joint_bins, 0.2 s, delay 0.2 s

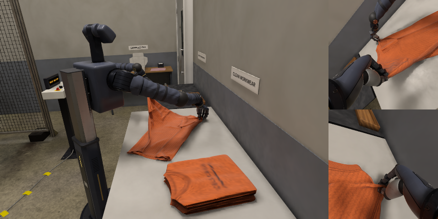R joints 62 31 -77 55 -122 40 -154, 709 -244 844, -2 5 -100, 100 9 -2, 1, tips 15 33 124, 22 47 125, 8 49 126, -12 47 122, -28 49 109. L joints 84 42 -86 119 73 -67 28, 452 64 1042, -9 11 -99, -62 78 14, 0, tips 14 -39 125, 22 -50 125, 5 -51 126, -13 -47 121, -28 -49 110. Torso joints 761. Base. Camera -505 -1146 1499, 63 69 -36, 72 -69 -5

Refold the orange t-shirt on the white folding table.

128 127 128 127 128 128 128 0 128 128 128 128 128 128 128 128 128 128 128 128 128 128 128 128 128 128 128 128 128 128 0 128 128 128 128 128 128 128 128 128 128 128 128 128 128 128 128 128 128 128
